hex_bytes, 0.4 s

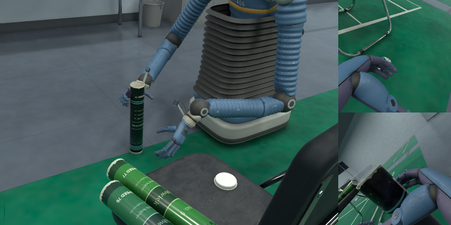R -93 766 1433, 38 0 -92, -92 0 -38, 108, tips 15 -20 141, 23 103 142, 6 103 142, -11 104 137. L 10 855 1207, -75 62 24, 0 -35 94, 102, tips 15 17 142, 23 -100 142, 6 -100 142, -11 -101 137. Camera 1080, 3 50 86, 100 -7 0

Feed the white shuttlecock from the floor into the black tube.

8078038568008008001158008008008008008008008008008008008006CC3ED8ABBE75194931E2800800800800800800800800800800800800
